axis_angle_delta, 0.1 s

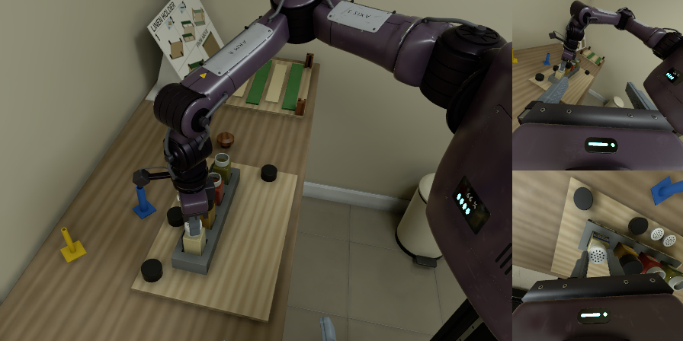R 476 -292 136, 0 0 -100, 12 -99 0, 34. L 397 68 369, -18 -97 -16, -89 9 44, 110. Camera 473 238 805, -16 -70 -70, -99 16 7

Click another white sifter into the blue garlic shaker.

right position: 0.1 0.0 0.7; rotation: 0.93 -0.13 -0.34 0.1; gripper: 0.0
left position: 0.0 0.0 0.1; rotation: -0.08 -0.99 -0.09 0.1
